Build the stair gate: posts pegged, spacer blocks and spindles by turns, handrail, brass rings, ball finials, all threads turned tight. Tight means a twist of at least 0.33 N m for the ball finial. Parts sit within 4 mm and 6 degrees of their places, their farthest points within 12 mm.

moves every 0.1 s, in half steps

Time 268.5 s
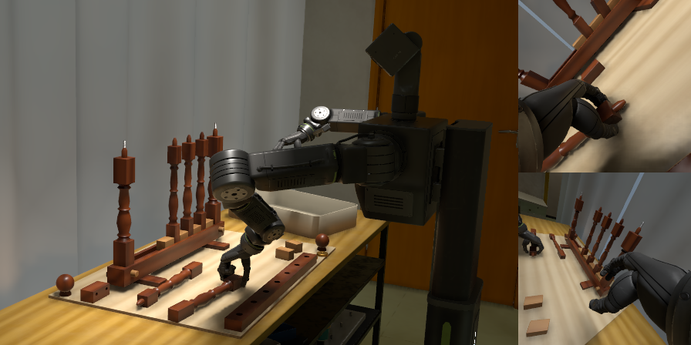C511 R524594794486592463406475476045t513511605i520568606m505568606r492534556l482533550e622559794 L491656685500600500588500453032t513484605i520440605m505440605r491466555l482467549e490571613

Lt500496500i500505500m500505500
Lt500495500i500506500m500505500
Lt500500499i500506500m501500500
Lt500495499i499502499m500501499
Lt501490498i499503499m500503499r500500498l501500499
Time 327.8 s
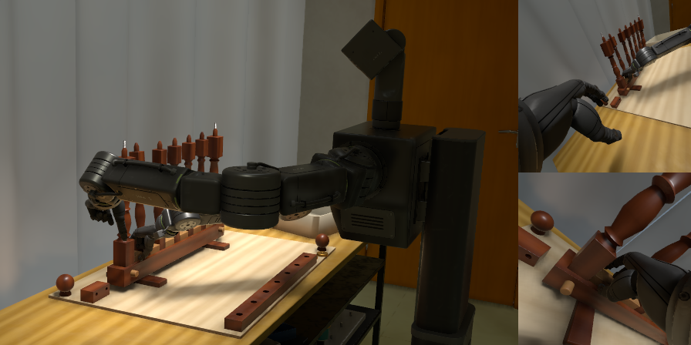C511 R428642683480596517418474550009t513540602i520588605m505534554r491532554l482533550e527601694 L435594583517592536548524415054t513494605i520428606m505428605r492466555l482467550e502559513

Rt500498501
Rt500497501
R504496501t499496501
R504494501
R506490499500500500500
R508486498t500499501r500501500
R511484495t501505499
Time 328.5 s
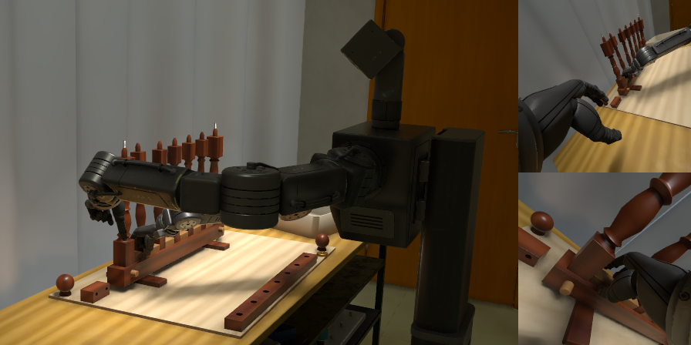C511 R428641683479596517418474550012t512536602i520588605m505534554r491533554l482533550e527601695 L435594583517592536548524415054t513494605i520428606m505428605r492466555l482467550e502559513

R514482497i500502499
R519480494
R529478492i500503499e506500519
R546478484i500505498
R561480479i499506498
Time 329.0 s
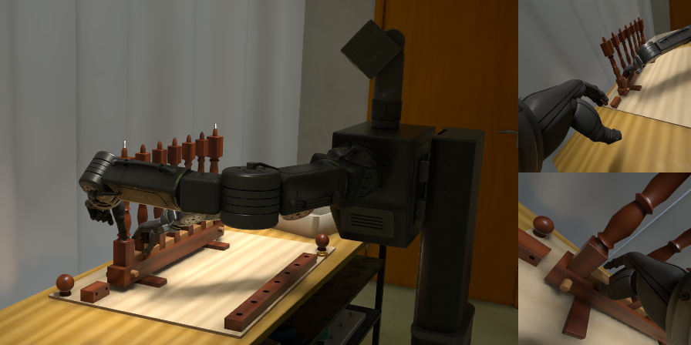C511 R432638681479596517418473550007t514542601i520589604m505534554r491533554l482533550e529602698 L435594583517592536548524415054t513494605i520428606m505428605r492466555l482467550e502559513

R564484476i499505498e519506533
R554482466500498502500i499504498e497462544
R545486470500498500500e466386561
R544492486500500498500e461370558
R548492496e467372546
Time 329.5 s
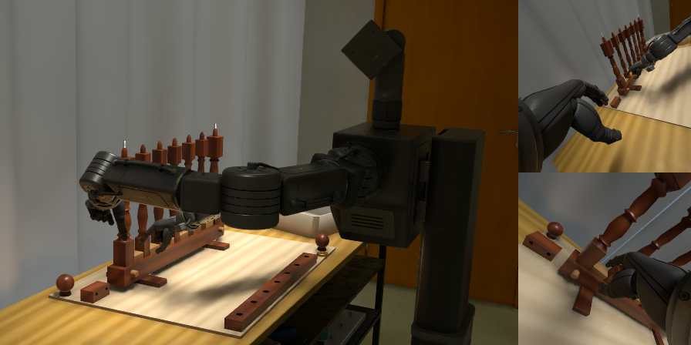C511 R442635675478596517417472549009t514542601i519593602m505534554r491533554l482534550e528591708 L435594583517592536548524415054t513494605i520428606m505428605r492466555l482467550e502559513

R558488495e471376527
R555482490e474384514
R542486495e483418506
hold
R509498502500502498500
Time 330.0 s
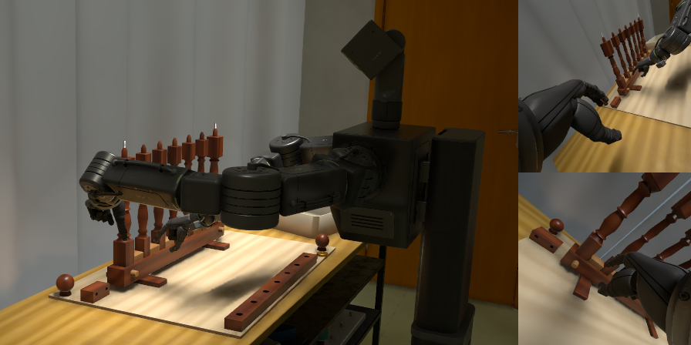C511 R451633674479596517418473550009t514542601i519594602m505534554r491533554l482534550e524573712 L435594583517592536548524415054t513494605i520428606m505428605r492466555l482467550e502559513

hold
R502498502
hold
B496494500
B489482500
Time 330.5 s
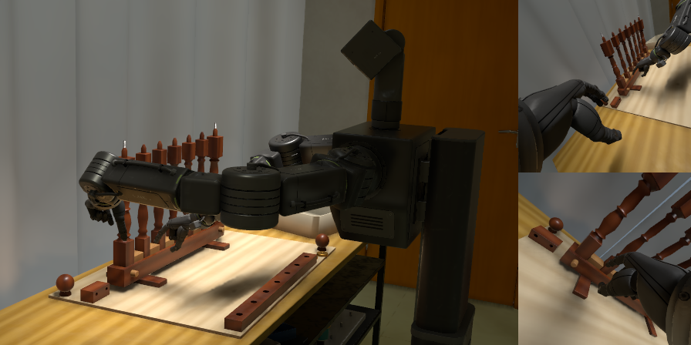C511 R451633674480596517418474551009t513542601i519594602m505534554r491533554l482534550e524572712 L435594583517592536548524415054t513494605i520428606m505428605r492466555l482467550e503559513

B480468500
B474458500
B470452499
B470451499
B473455500
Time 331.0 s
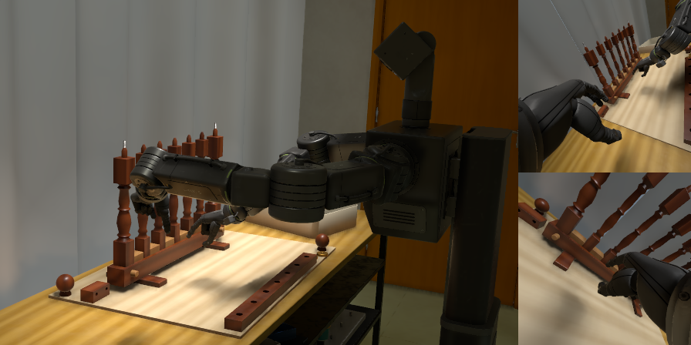C511 R473632689479596517418473551009t513542601i519594602m505534554r491533554l482534550e545572727 L457593599516592536547524415054t513494605i520428606m505428605r492466555l482467550e524559527

B478464500
B485476500
hold
hold
hold
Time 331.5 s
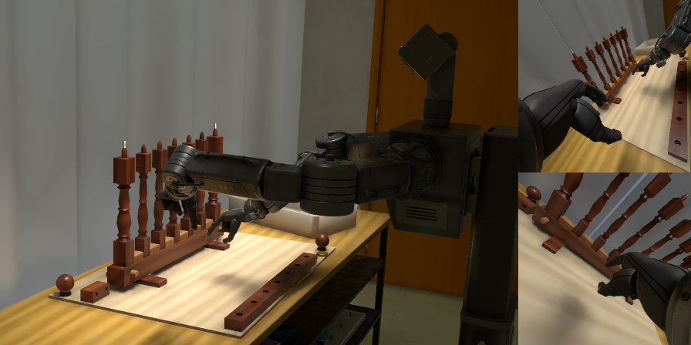C511 R483632696479596517418474551009t513542601i519594602m505534554r491533554l482534550e555572734 L467593606516592536547524415054t513494605i520428606m505428605r492466555l482467550e533559535

R499500496
hold
hold
hold
hold
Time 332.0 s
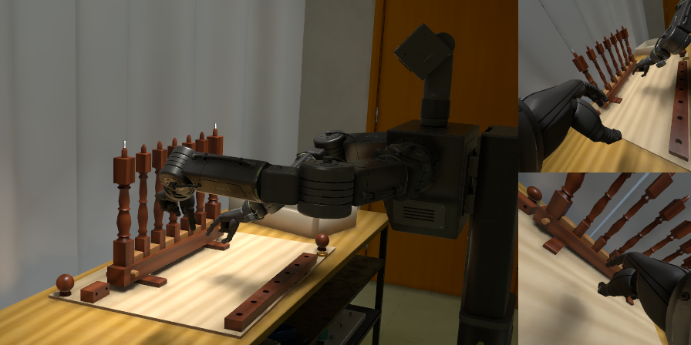C511 R483632696479596517418474551009t513542601i519594602m505534554r491533554l482534550e555572734 L466593605516592536547524415054t513494605i520428606m505428605r492466555l482467550e534559535

hold
hold
hold
hold
R530500514498498498500t499477503i502468504m499500528r500500501e508476519 L520516516494490501500t500504500i500495500m500495500
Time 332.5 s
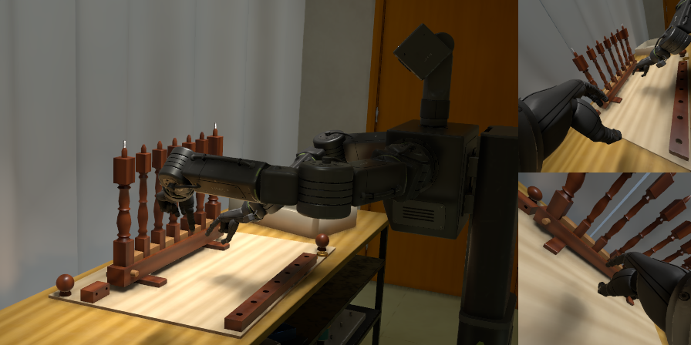C511 R482633696480596517418474551009t513542601i519594602m505534554r491533554l482534550e555572734 L466594605517592536547524415054t513494605i520428606m505428605r492466555l482467550e534559535

R557502528497494495500t499472504i502474504m500526550e518454537 L536538533490480502500
R590504546494490493500t499469502i501484501m501534545e533428558 L558560551484470503500i500496499
R613506559494488489500t500476500i499506499m501541525e550428571 L573572564480464504500e521512485
R627508566491488488500t500484499m501527506e569442583 L581580570479460505500t500501500
R634508569491488488500t500491500l501499500e585462590 L584584576479458507500
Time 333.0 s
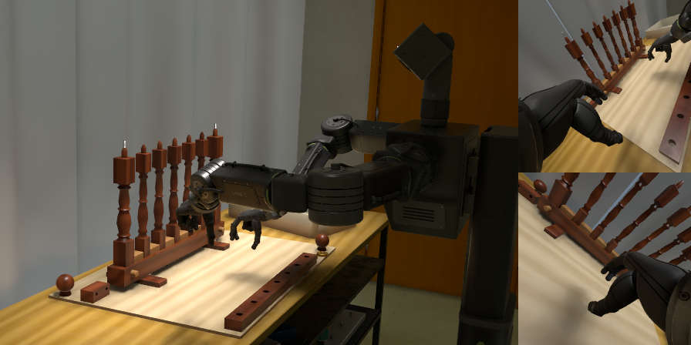C511 R498634704483598513414479546055t513505605i520575606m505571605r491533555l482533550e562561745 L476606614509596527563516424063t513498605i520423605m505423605r492466555l482467550e538561532

R634510569491488488500m500506500e600478593 L582584576481456506500
R633510567491488486500e617496593 L583582578481456506500
R633510567491486486500e629502586 L580582577481456508500
R629514566491486488500e636502577 L578582577481456508500
R610532554494488489500 L576582578481456508500
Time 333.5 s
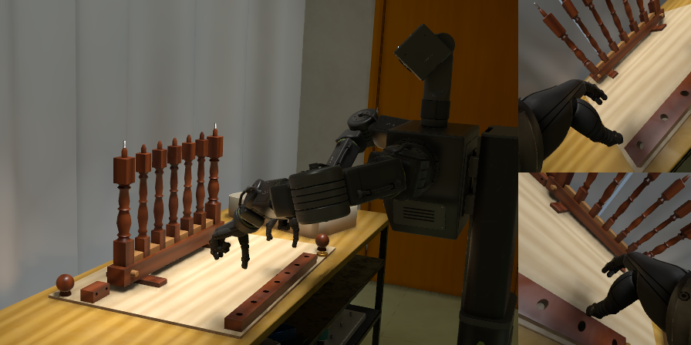C511 R524636717490599505409489539063t513501605i520577606m505577605r491533555l482532550e585559763 L492624628500599513582507443063t512499605i520423605m505423605r492466555l482467550e529562538

R585552541494492491500 L573584574483456508500
R552564523e568570522 L560590561487464507500
R527562512e541570509 L544592544491474506500
R513544505 L526584525
L515570511
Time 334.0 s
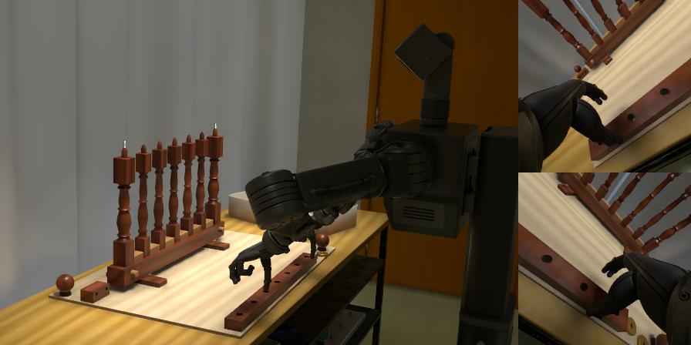C511 R535646722494600502407493536063t513501605i520577606m505577605r491533555l482532550e598568767 L503641639494600503592507463063t512499605i520423605m505423605r492466555l482467550e512571559

L507546503
hold
hold
R500500500
hold
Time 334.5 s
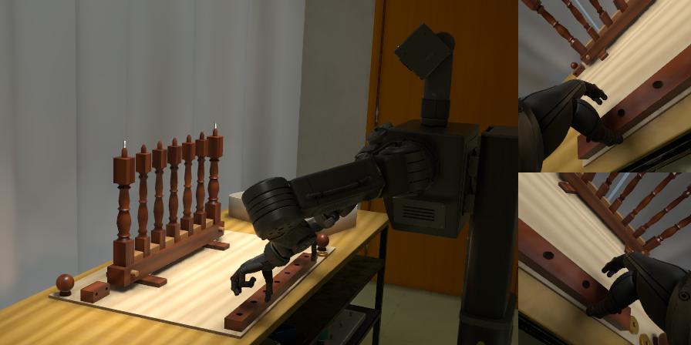C511 R535648722494600502407493536063t513501605i520577606m505577605r491533555l482532550e599569767 L503647639494600503593507463063t512499605i520423605m505423605r492466555l482467550e512575561

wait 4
R502498498
hold
hold
hold
R502512498t500501500i500498500m500497500 L497514497500498500500t500498500i500504500m500503500
R499526496t500504500i500496500m500495500 L495528495t500496500i500507500m500505500
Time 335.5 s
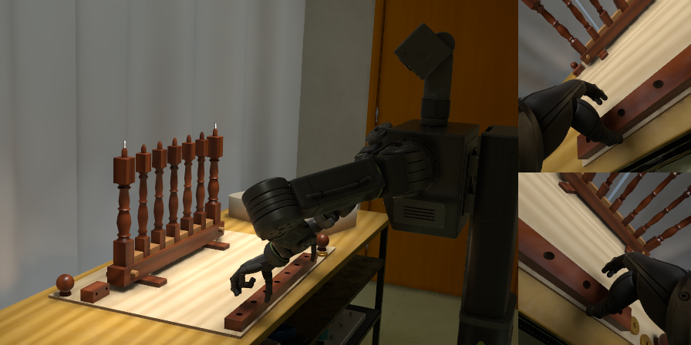C511 R535648722494600502407493536062t513502605i520576605m505576605r491533555l482532550e598570767 L503648639494600503593507464061t513498605i520425605m505424605r492466555l482467550e512575561

R499542496m500495500 L495542495t500496500m500505500e497516513
R500546498i500496500m500495500 L498546498t500496500i500506500m500505500
R502536500t500503500i500496500m500495500 L500536498t500496500i500506500m500505500
Rt500503500i500496500m500495500 Lt500496500i500506500m500505500
Rt500504500i500496500m500495500 Lt500496500i500505500m500505500
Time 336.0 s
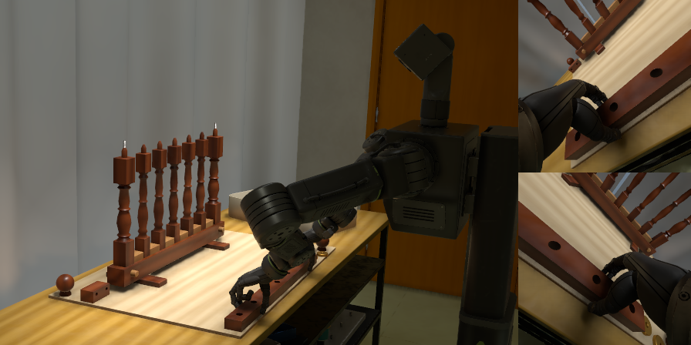C511 R535655722494600502407493536049t513507605i520570605m505568605r491533555l482532550e597574766 L502655639494600503593507464046t513492605i520434605m505432605r492466555l482467550e511578563

Ri500495500m500495500 Lt500496500i500505500m500505500
Rt500504500i500495500m500495500 Lt500496500i500500501m500505500
Rt500504500i500495500m500501500 Lt500496500i500499500m500505500
Rt500504500i500495500m500502500 Lt500500499i500501500m500501500
Rt500499500i500495500 Lt501492499i499505499m500504499
Rt500507499i500496499m500495499 Lt501484498i499509499m500507498r500500497l500500498
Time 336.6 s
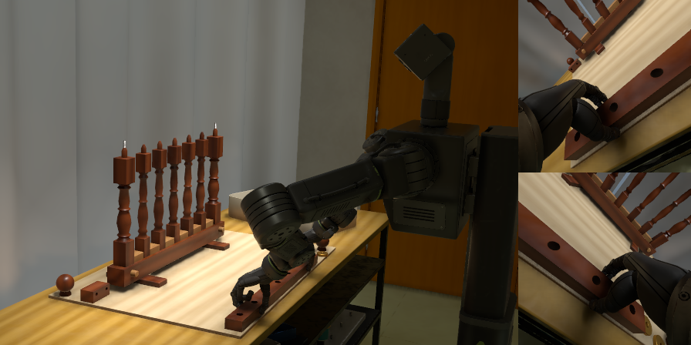C511 R535655722494600502407493536042t513510605i520564606m505567605r491533555l482532550e596574766 L502655639494600503593507464041t513490604i520436605m505436606r492466555l482467550e511578563

Rt501515498i500493499m500490498r500501498l500500498 Lt501478496i499511498m500510497
Rt501523496i499491498m500488497r500500497l501500498 Li499510498l501500498
Ri499490498 Lt502478496i499512498m500512497r500500498l501500498
R502486500t501523495i499488497m500489497r500500498l501501498 L502486500r500500498
R502462500r500500498e503476503 L502462500r500500498l500500498
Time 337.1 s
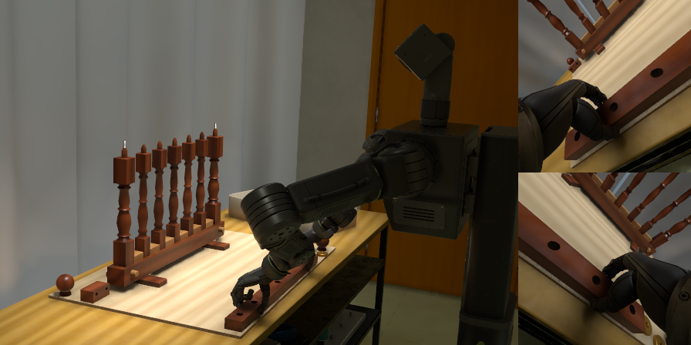C511 R535655722494600502407493536038t513512605i520563605m505563605r491533552l483533547e597574766 L502655639494600502593507464038t513488604i520438605m506437605r492466551l483467547e511578563

R498430500t502522495r500500498l500500498e510456510 L498430502
R495402503e515440511 L493400504i499511498r500500498l500500498
R485384505i499489498r500500498l500500498 L483382508
R474376512 L472376512
R465376516 L459378519498502500500t501477495r499499498l500499499e496432493
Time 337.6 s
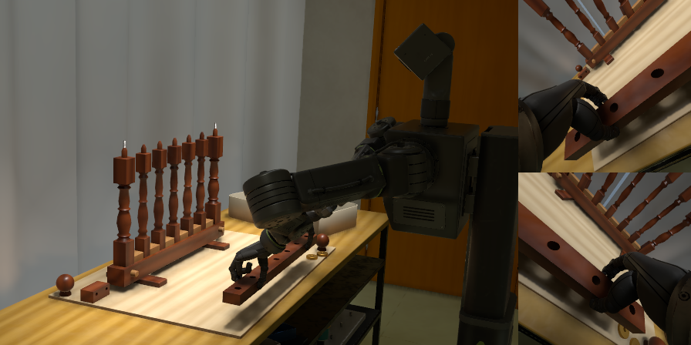C511 R533638723494600502407493537038t513512604i520563605m506563605r492533550l482533545e600564768 L500638640494600503593507464038t513489604i520438606m506438605r492466549l482467545e512569560

R455378520500502500500r500501498l500501499 L452380523
R451380521 L446380526500502500500
R452382523e501438494 L446382526500502502500
R451382521500502502500e498438492 L444382525r500499499l500499499
R451382521r500501499l500501499 L446382524500504502500
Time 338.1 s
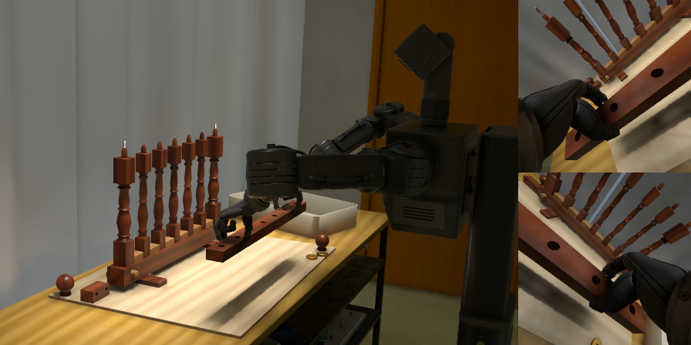C511 R523614727494600502408493538038t513512604i520563605m506563605r492534548l482534544e601551768 L489614645494600502593507463038t513488604i520438606m506438606r491465548l482466544e511557560

R451382521500502502500 L444380525e498444517
R449382521500502500500 L446382526e496444521
R453386520 L448386524500502500500e497448523
R457396520500502500500 L454396522e499444523
R465410516 L461410519e501444524
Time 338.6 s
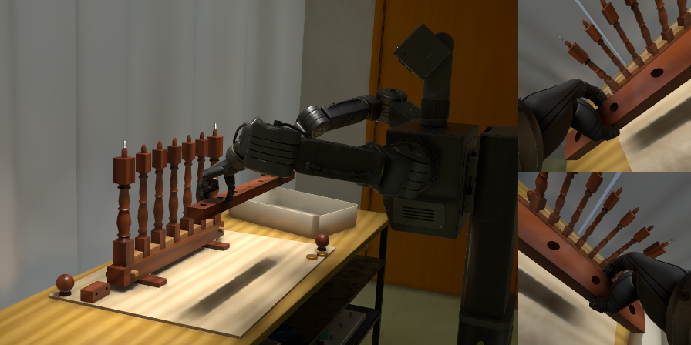C511 R513592732494600502408494539038t513512604i520563605m506563605r492535547l481535543e600541765 L478592650494600502592506461038t513488604i520438606m506438606r491464547l482465543e511546564

R472426512 L468426515
R481448508r500501500 L478446511
R491470504
hold
hold
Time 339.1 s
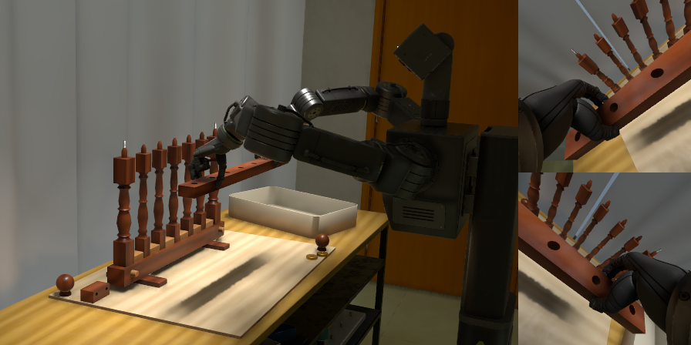C511 R509582734494600502408493539038t513512604i520563605m506563605r492536547l481535543e598538764 L473582652494600502592506461038t512488604i520438606m506438606r491464547l482465543e511540566

R502496498
hold
B501499500
Lt503477495m499511496r500499500 B507494500
B518484501
L499498506500502500500 B530473502
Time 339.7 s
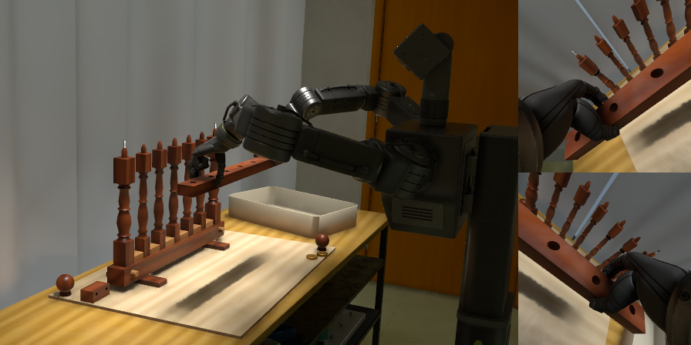C511 R508581736493600503408493539038t513512604i520563605m506563605r492536547l481535543e596538768 L472582654493600503592507461038t512488604i520438606m505438605r492464547l482465543e509540570

B537467502
L499500515 B537467501
B531473501
B520483501
hold
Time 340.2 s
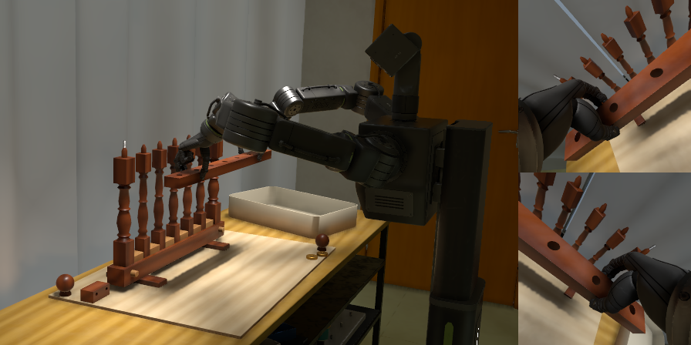C511 R496583759494600502408494539038t513512604i520563605m506563605r492536547l481535543e586538788 L461583677494600502592506461038t513488604i520438606m505438605r492464547l482465543e501540589

hold
hold
hold
hold
hold
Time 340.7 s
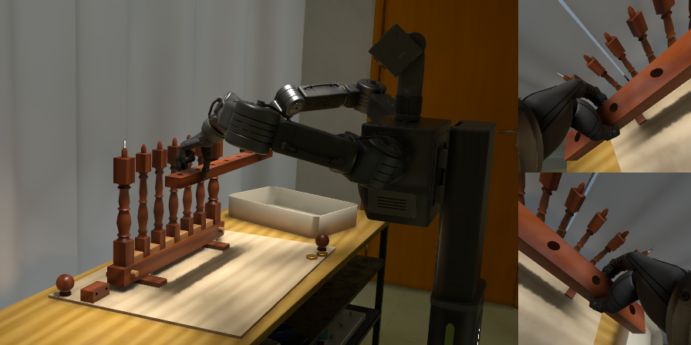C511 R497582756494600503408493539038t513512604i520563605m506563605r492536547l481535543e586538787 L462582674493600503592507461038t513488604i520438606m505438605r492464547l482465543e500540589

hold
hold
hold
hold
hold
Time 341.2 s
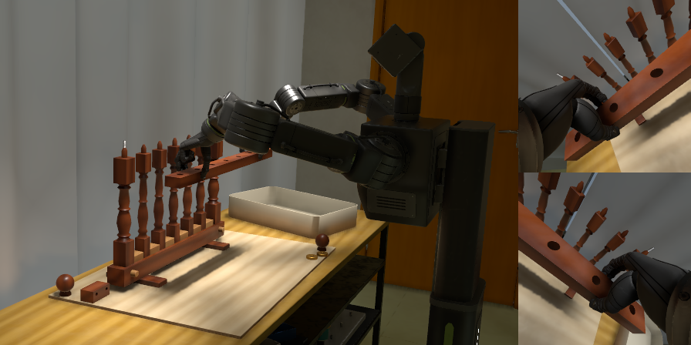C511 R497582756494600503408493539038t513512604i520563605m506563605r492536547l481535543e586538787 L462582674494600502592507461038t513488604i520438606m505438605r492464547l482465543e500540589

hold
hold
R489474505 L489474505
R472448512 L474448512
R454418522 L454420522e498454539
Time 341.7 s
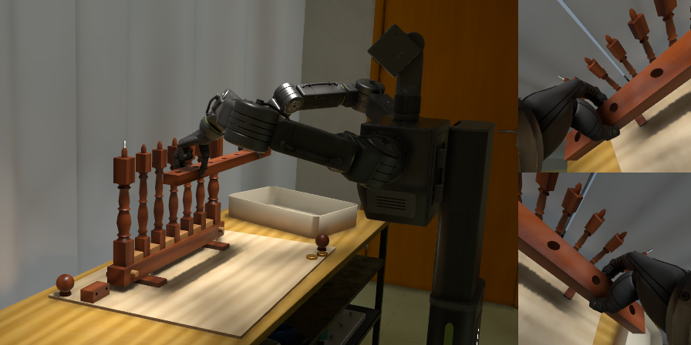C511 R495579757494600502408493539038t513512604i520563605m506563605r492536547l481535543e585537787 L460579675494600502592507461038t513488604i520438606m505438605r492464547l482465543e500539590

R440400527 L441402529e499444551
R433388531 L432390533e499444562
R427386532t503522495 L428386534t501477495e495456571
R416398537 L418400538e490468584
R405418541 L407420541e486480597
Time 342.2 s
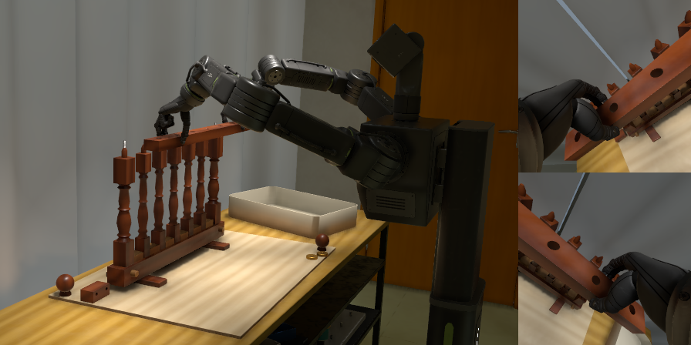C511 R481559764494600502408494539038t513512604i520563605m506563605r492536547l481535543e576530780 L446559682494600502592506461038t513488604i520438606m505438605r492464547l482465543e500530602

R399450543502500502500 L399452545e483496608
R399476543 L399476545e483510610
R414494537 L414494537e487516599
R432500527 L435500529
R463500516 L463502516
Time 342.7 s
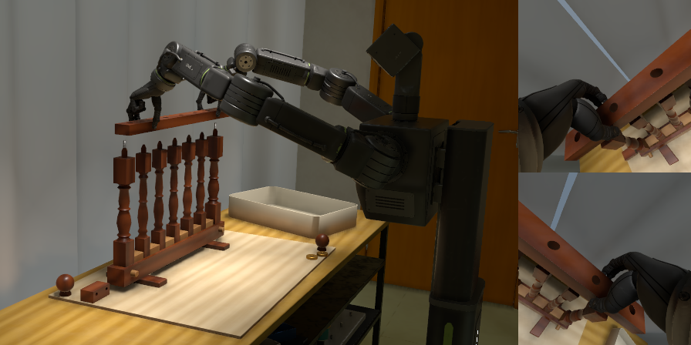C511 R462554773495600503408494538038t514512604i520563605m506563605r492536547l481535543e560530769 L427554691495600502592506461038t512488604i520438606m505438605r492464547l482465543e497530622

hold
R498498500 L498498500
hold
hold
L502500500
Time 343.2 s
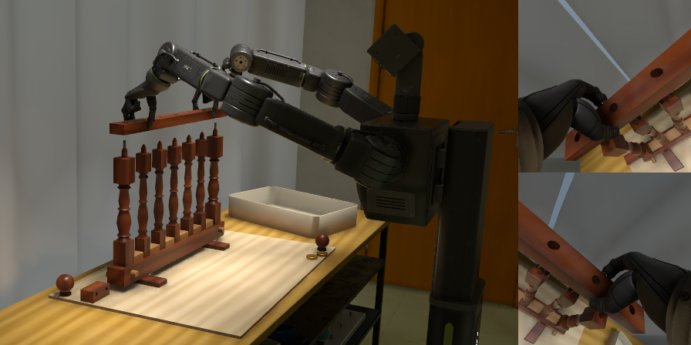C511 R460554774494600503408493538038t514512604i520563605m506563605r492536547l481535543e558531767 L425554691494600502592507461038t512488604i520438606m505438605r492464547l482465543e497531625

hold
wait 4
R503496497
R505496497
hold
hold
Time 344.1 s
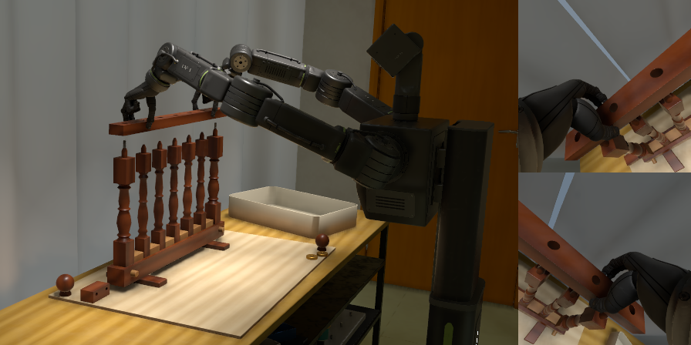C511 R460554773494600503408493538038t514512604i520563605m506563605r492536547l481535543e558531767 L425554692494600502592507461038t512488604i520438606m505438605r492464547l482465543e497531625

hold
hold
R503510497498500500500 L503508497
R503524497 L505520497
R503534497 L505530497
R503536497 L506534499
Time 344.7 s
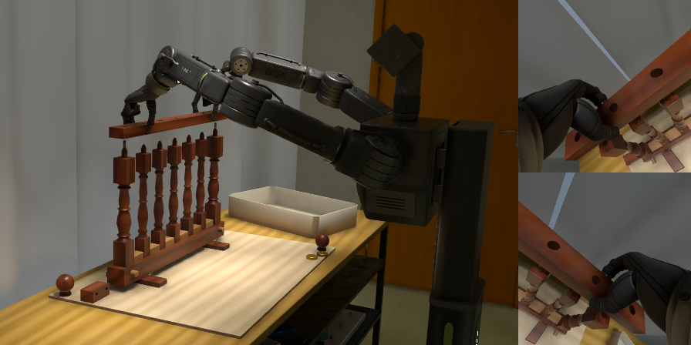C511 R460557773494600502408493539038t514512604i520563605m506563605r492536547l481535543e558532768 L425557691494600502592507461038t512488604i520438606m505438605r492464547l482465543e496532624

R503534497 L506534499
R505534497 L504534499
R505532497 L504532499
R503530497 L503530497
R503526497 L503526497
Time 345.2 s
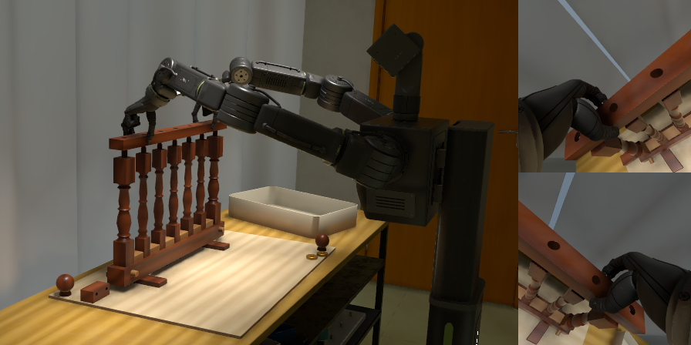C511 R460564773494600502408493539038t514512604i520563605m506563605r492536547l481535543e559535771 L425564691494600502592507461038t512488604i520438606m505438605r492464547l482465543e495535621

R503524497 L503524497
R504522499e496506499 L504522499
R504520499 L506520499
R504516499t501522496m499489497 L506516499
R503512497 L504512499
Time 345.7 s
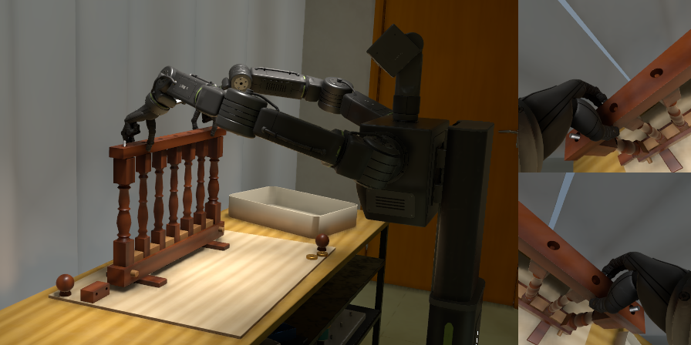C511 R460569773494600502408493539038t514512604i520563605m506563605r492536547l481535543e560536772 L425569691494600502592507461038t512488604i520438606m505438605r492464547l482465543e494537620

L504508499e498500509
R503504497
hold
R502504500 L502504500500500498500
hold
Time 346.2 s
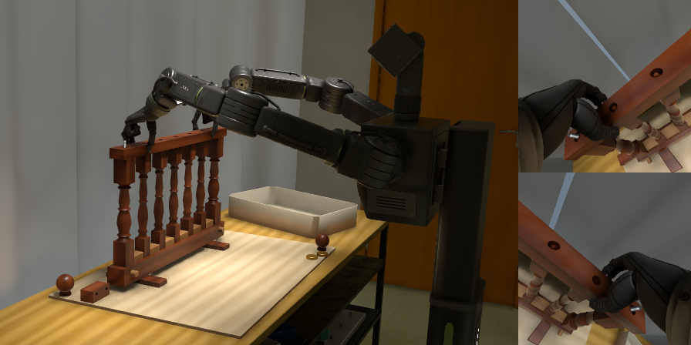C511 R460569773493600502408493539038t513512604i520563605m505563605r492536547l481535543e560537772 L425570691494600503592507461038t512488604i520438606m505438605r492464547l482465543e494537620

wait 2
Rt501511499i499494499m500494499 Lt501489499i500506499m500506499
Rt500499500i500499500m500499500 Lt500499500i500500501m500500501
Ri500501500m500501500 Lt500501500i500499500m500499500
Rt500499500i500502500m500502500 Lt500501500i500498500m500498500
R502500500t500499500i500502500m500502500 L502500500t500502500i500498499m500498499
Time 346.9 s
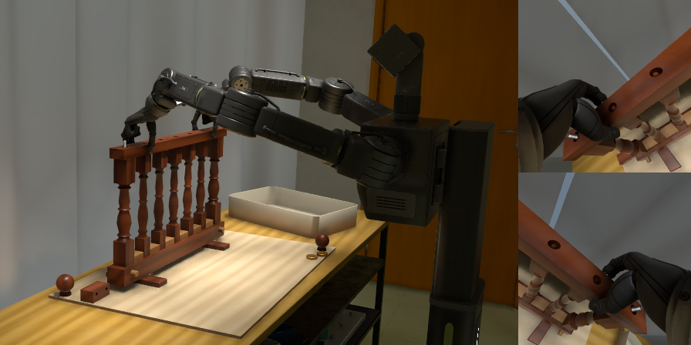C511 R460570773494600502408493539042t513510605i520564605m505564605r492536547l481535543e560537772 L425570691494600502592506461042t512490604i520436606m505436606r492464547l482465543e494537621

R504494499t500498500i500503500m500503500 L503494497t500502500i500497500m500497500
R504484499500500502500t500493500i500509500m500508500r500500501l501499502 L503484497501500504500t500507500i500491500m500492500r500502502l500500502
R505472497503500505500i500509500m500509500r500498505l501498503 L503472497502500508500t500506500i500491500m500491500r500501503l500501503
R505458497504500509500t500496500l500498504 L504458499504500509500t500504500r500502506l500502505
R511450495505500511500r500499503 L511450495505500511500
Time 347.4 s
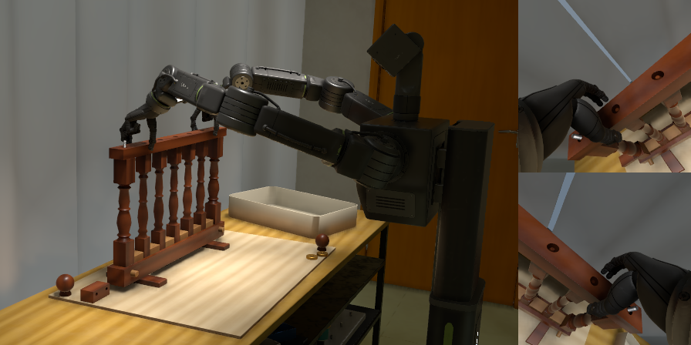C511 R460567773492600503408491538058t513503605i520574605m505573605r492534551l482533546e561536772 L425567691492600503592509461057t512497605i520426606m505427605r492465550l482466546e495536620

R543456482505500511500r500500502 L539458483505500511500r500500503l500500502
R583472468r500500502l501500501 L573470468t501499500r500500502l501500501
R616488452503498505500l501500501e594480555 L605486455503502505500r500500502l501500501e522480403
R636504448503496503500t500501500r500500502l501500501e603488557 L618494441505504503500e528486392
R635532454500492502500r500500502l500500501e600506554 L608512423506512501500l500500501e532508376
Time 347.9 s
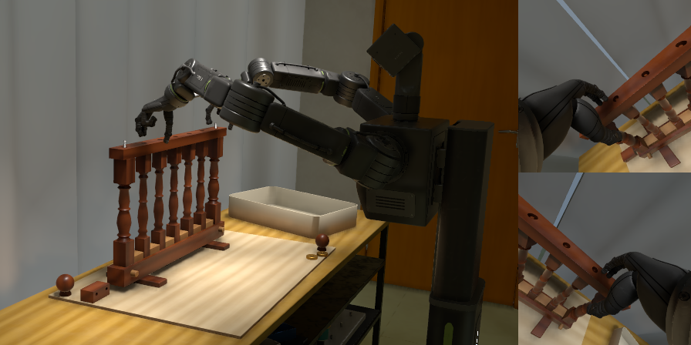C511 R475561767485599506409484537058t513503605i520574605m505574605r492534554l482533548e574532780 L438561686485599506591516461058t513496604i520426606m505426605r492466555l482467549e498532605

R629564462500488498500l500500502e594528553 L588530407510520498500r500500501l500500501e537534367
R615592473499482494500e584544549 L561550395513530493500e540560362
R604608479498480490500e579552544 L539562387516538490500e547574367
R599616485498478490500e576558539 L526570384518542488500
R599620485498478490500e575560533 L521572383518544488500
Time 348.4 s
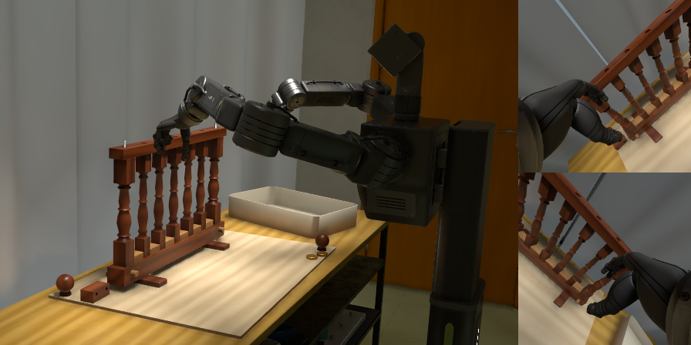C511 R497578762487599505405486527058t513504605i520574605m505574605r492534555l482533550e592539790 L450570666491598517582517445058t513496604i520426606m505426605r492466556l482467550e506542578

R599620486498476490500 L520570383518544490500
R599620486498476490500 L518570384518544490500
R599620486498478490500 L516570384518542490500
R597618487498478490500 L514570386516542490500
R597618487498478492500 L513564393517538492500
